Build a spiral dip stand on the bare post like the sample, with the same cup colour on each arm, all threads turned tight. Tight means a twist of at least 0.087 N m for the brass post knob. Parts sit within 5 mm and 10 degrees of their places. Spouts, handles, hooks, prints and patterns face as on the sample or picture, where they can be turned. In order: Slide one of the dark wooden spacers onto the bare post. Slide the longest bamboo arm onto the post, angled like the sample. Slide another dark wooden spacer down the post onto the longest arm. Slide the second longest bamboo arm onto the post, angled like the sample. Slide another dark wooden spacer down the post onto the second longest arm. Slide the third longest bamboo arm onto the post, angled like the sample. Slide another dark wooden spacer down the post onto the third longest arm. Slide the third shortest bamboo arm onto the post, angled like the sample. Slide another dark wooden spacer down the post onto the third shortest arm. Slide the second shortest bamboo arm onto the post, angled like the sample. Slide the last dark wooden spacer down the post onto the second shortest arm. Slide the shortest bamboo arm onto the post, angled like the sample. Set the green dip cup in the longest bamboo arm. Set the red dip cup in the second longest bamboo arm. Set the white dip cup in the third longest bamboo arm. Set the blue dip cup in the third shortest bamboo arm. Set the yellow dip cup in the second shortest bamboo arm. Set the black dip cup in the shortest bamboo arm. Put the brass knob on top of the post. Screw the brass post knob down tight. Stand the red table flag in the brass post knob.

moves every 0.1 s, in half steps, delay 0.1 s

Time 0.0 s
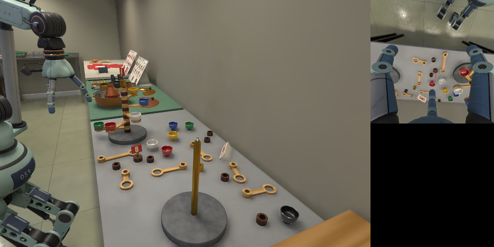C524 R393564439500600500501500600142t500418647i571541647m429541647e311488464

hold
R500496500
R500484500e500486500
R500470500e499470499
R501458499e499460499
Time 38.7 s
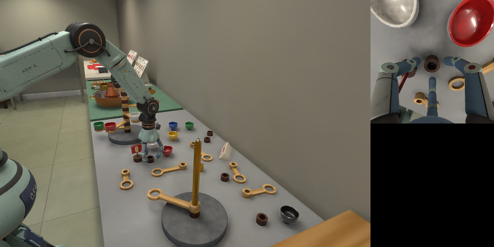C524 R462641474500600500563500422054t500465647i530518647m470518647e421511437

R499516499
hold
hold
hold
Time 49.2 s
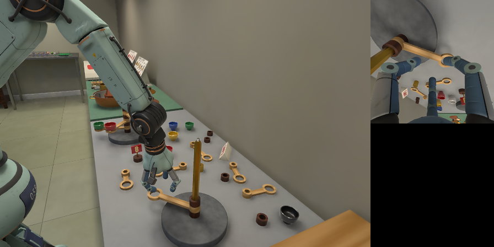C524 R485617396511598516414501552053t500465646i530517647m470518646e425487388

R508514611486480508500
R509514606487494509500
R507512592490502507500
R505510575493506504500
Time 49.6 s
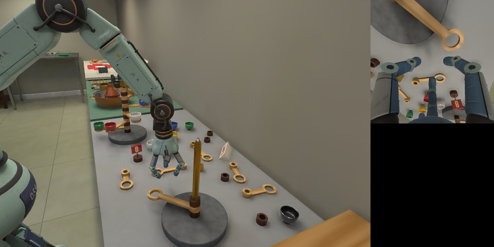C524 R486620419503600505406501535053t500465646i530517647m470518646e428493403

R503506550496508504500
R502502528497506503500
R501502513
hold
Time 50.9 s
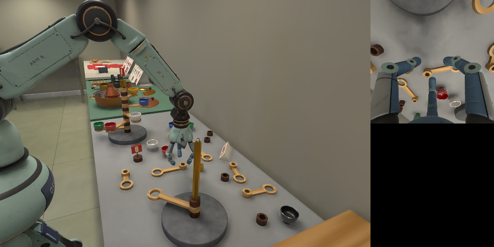C524 R501622440500600500408500539053t500465646i530517647m470518646e443498419

B560507500
B557507500
B550506500
B540504500
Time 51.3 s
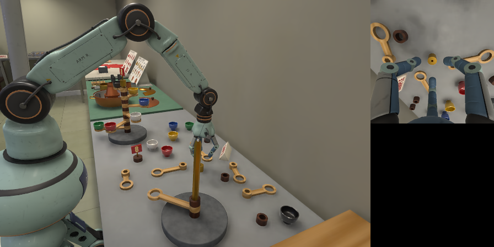C524 R523622453500600500408500539053t500465646i530517647m470518646e466498433

B528503501
B514501501
hold
hold
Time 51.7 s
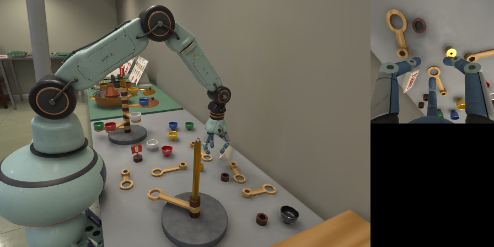C524 R535622461500600500408500539053t500465646i530517647m470518646e477498439

hold
hold
hold
hold
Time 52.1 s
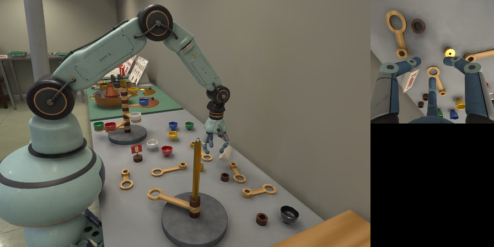C524 R534622460500600500408500539053t500465646i530517647m470518646e476498439

hold
R495500515500496500500
R488502536500492500500
R477504563500486500500
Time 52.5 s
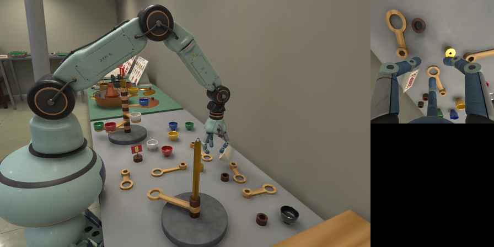C524 R534622461500600500407500538053t500465646i530517647m470518646e476498440

R468506585500482500500
R464508599500480500500
R461508605500480500500
R460508603500480500500
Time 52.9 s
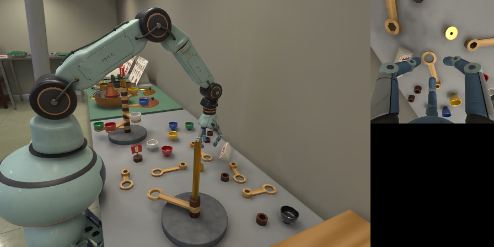C524 R528623478500600500403500526053t500465646i530517647m470518646e474500449

R461508602501480501500
R463512601501480501500
R466514592500482500500
R472520576501486499500
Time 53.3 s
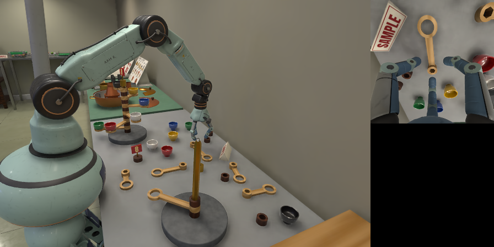C524 R520625500500600500401500511053t500465646i530517647m470518646e469504460

R480524552503492500500
R489526527501496501500
R498522507
R500514500
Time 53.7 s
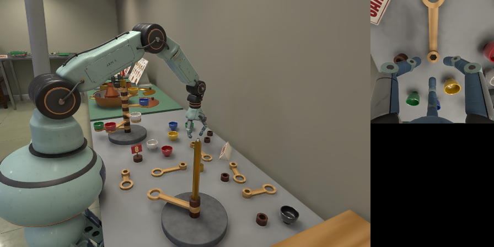C524 R515630512500600500400500504053t500465646i530517647m470518646e468510467

hold
hold
R501500499
hold
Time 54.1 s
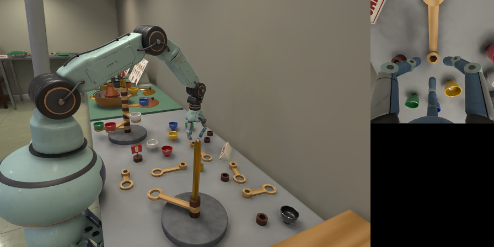C524 R515631512500600500400500504053t500465646i530517647m470518646e468512468

hold
hold
R499512499
R499526499
R499536499
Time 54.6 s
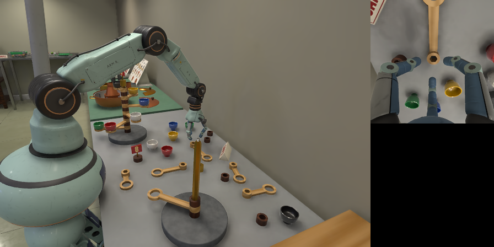C524 R515632512500600500400500504053t500465646i530517647m470518646e468512468

R499540499
R499538499
R500528500
R499520499
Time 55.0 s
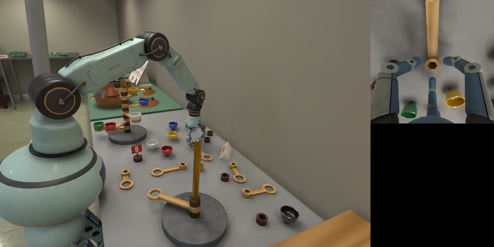C524 R515640512500600500400500504053t500465646i530517647m470518646e470518469

R499516499
R500508500
hold
hold
